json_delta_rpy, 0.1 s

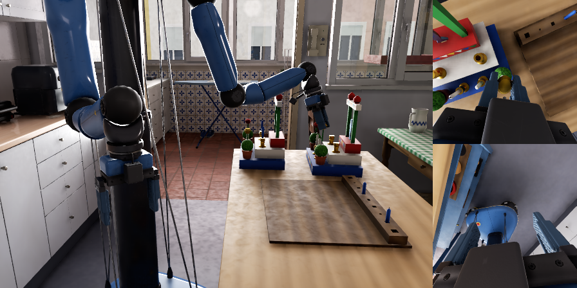R 480 -216 166, 0 0 -100, 0 -100 0, 94. L 272 651 198, 37 12 -92, 30 -95 0, 25. Base. Camera 1123 -431 495, -80 54 -27, 56 83 0

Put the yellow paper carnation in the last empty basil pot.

{"left": {"position": {"x": -0.4, "y": -0.8, "z": -3.1}, "rotation": {"roll": -0.2, "pitch": -0.4, "yaw": 0.0}, "grip": 0.25}}
